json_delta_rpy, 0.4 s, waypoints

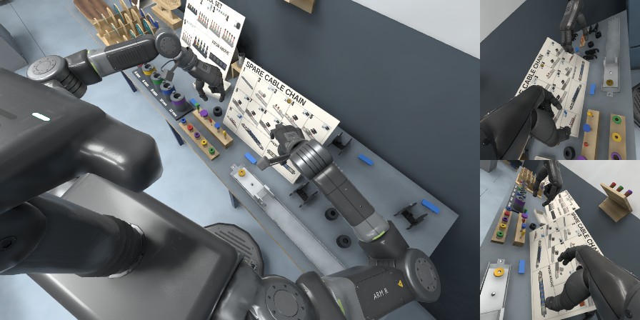R 410 -78 210, 14 11 -98, 76 63 17, 76, tips 15 1 124, 24 92 126, 7 92 125, -10 41 66, -22 39 60. L 472 205 239, 0 0 -100, -39 92 0, 24, tips 15 -20 124, 15 -73 125, 6 -44 74, -10 -41 66, -21 -40 59. Base. Camera 48 -163 817, 39 25 -88, 49 -87 -3

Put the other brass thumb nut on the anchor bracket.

{"right": {"position": {"x": 0.4, "y": -0.1, "z": -0.3}, "grip": 0.80, "thumb": {"thumb_x": -0.2, "thumb_y": 0.1, "thumb_z": 0.0}, "index": {"index_x": 0.0, "index_y": 0.2, "index_z": 0.0}, "middle": {"middle_x": 0.0, "middle_y": 0.1, "middle_z": 0.0}, "little": {"little_x": 0.2, "little_y": 0.0, "little_z": 0.1}}, "left": {"position": {"x": 118.0, "y": 48.5, "z": -74.2}, "rotation": {"roll": 0.1, "pitch": 0.1, "yaw": 23.3}, "grip": 0.26, "thumb": {"thumb_x": 0.1, "thumb_y": 0.8, "thumb_z": 0.0}, "index": {"index_x": -0.4, "index_y": -1.4, "index_z": 0.1}, "middle": {"middle_x": -0.1, "middle_y": 0.7, "middle_z": -0.6}, "ring": {"ring_x": -0.1, "ring_y": -0.3, "ring_z": 0.1}, "little": {"little_x": 0.3, "little_y": -0.1, "little_z": 0.1}}, "base": {"forward": 0.0, "left": 0.1, "turn_left": 0.0}}
